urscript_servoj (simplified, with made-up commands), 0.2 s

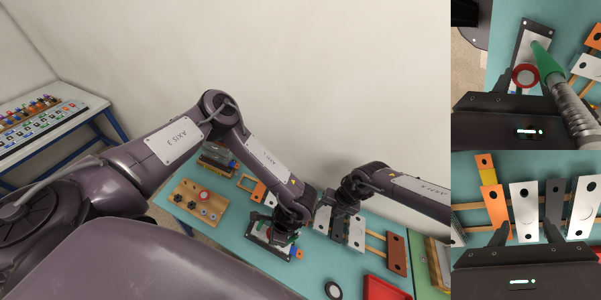R joints 85 25 -127 68 -52 9 -42, 547 -213 79, 0 0 -100, 0 -100 0, 65. L joints 85 -1 -123 94 -58 -7 107, 347 -40 100, 0 0 -100, 97 22 0, 53. Torso joints 873. Base. Camera 124 35 779, 56 31 -77, 48 -88 0
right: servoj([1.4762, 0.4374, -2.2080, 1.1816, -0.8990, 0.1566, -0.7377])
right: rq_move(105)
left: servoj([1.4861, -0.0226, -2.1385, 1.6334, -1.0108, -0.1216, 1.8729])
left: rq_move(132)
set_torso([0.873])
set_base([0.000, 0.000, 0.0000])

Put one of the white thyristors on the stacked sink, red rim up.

right: servoj([1.4215, 0.4091, -2.2160, 1.1164, -0.8649, 0.1580, -0.7536])
left: servoj([1.4696, -0.0253, -2.1491, 1.6168, -0.9992, -0.1295, 1.8611])
left: rq_move(155)
set_base([0.000, 0.000, 0.0001])
